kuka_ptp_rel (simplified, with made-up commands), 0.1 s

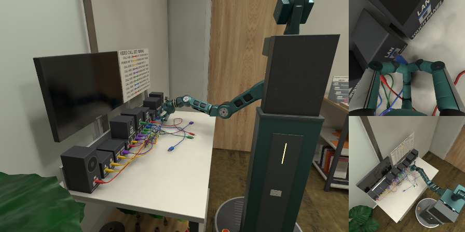R joints -72 43 59 38 -33 131, 253 688 30, 10 60 -80, 17 -80 -58, 0, tips 0 -6 135, 8 5 138, -9 5 138. Torso joints 547. Base. Camera -993 284 535, 91 22 -35, 23 -97 -1

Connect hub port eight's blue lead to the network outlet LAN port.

PTP_REL {A1 0.00, A2 0.39, A3 -0.75, A4 0.36, A5 0.28, A6 -0.42}
GRIP(6.7)
